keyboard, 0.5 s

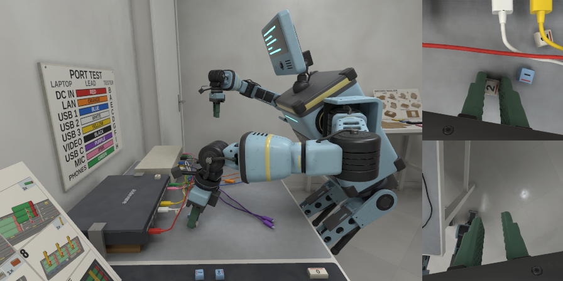R 24 191 1309, -3 100 -2, -33 0 94, 23. L -61 383 591, -32 94 9, 26 0 97, 18. Base. Camera 398, -1 25 97, 100 3 0

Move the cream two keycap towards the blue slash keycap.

L> d2 r22 s12 e8 x5
